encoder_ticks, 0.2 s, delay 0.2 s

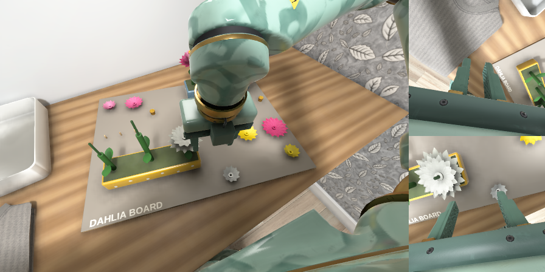R joints 130 37 -101 139 -110 97 -98, 368 -126 933, 13 -3 -99, -21 -98 0, 63. L joints 141 77 -96 125 -119 139 -144, 380 343 1031, 0 0 -100, 61 -79 0, 21. Torso joints 204. Base. Head -24 54. Camera 194 -29 1226, 54 -24 -81, -41 -91 0
3524,2466,903,3627,796,3154,937,63,3652,2922,951,3474,696,3626,414,21,204,0,0,2048,1775,2662

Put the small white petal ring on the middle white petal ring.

3438,2548,825,3637,815,3100,736,57,3653,2922,951,3474,695,3627,414,21,204,0,0,2048,1777,2661
